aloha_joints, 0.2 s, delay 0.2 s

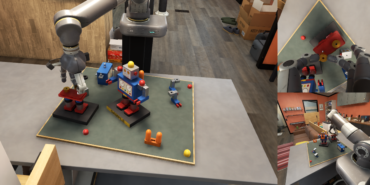R joints -5 61 -50 62 17 90 79, 723 -225 166, -1 1 -100, -83 -56 1, 21, tips 0 -24 158, 30 95 176, 0 19 160, -30 95 176. Torso joints 788. Base. Camera 1499 43 752, -80 -1 -60, -4 100 5
[-0.085, 1.060, -0.874, 1.084, 0.302, 1.568, 1.385, 0.13, 0.000, -0.024, 0.158, 0.030, 0.095, 0.176, 0.000, 0.019, 0.160, -0.030, 0.095, 0.176, 0.788, 0.000, 0.000, 0.000]

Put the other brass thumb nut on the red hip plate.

[-0.082, 1.066, -0.869, 1.082, 0.317, 1.554, 1.388, 0.04, 0.000, -0.020, 0.156, 0.030, 0.095, 0.176, 0.000, 0.012, 0.157, -0.030, 0.095, 0.176, 0.788, 0.000, 0.000, 0.000]
